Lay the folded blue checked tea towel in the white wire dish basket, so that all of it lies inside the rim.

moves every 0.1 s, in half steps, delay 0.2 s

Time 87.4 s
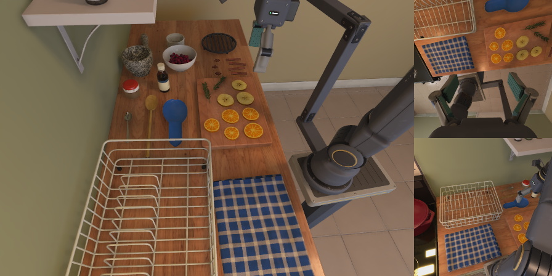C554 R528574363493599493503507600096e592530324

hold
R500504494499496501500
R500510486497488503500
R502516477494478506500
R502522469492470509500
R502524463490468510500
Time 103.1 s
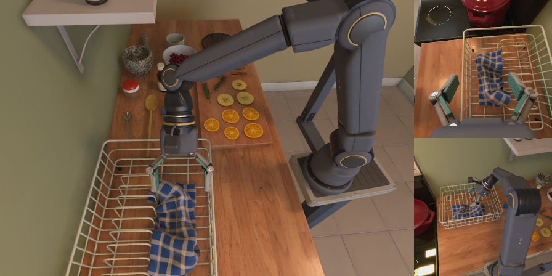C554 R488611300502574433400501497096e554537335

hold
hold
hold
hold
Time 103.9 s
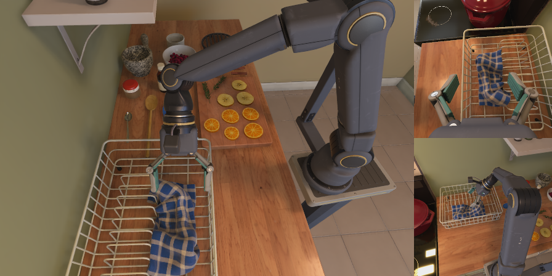C554 R488612300502574433400501497096e554538335

done
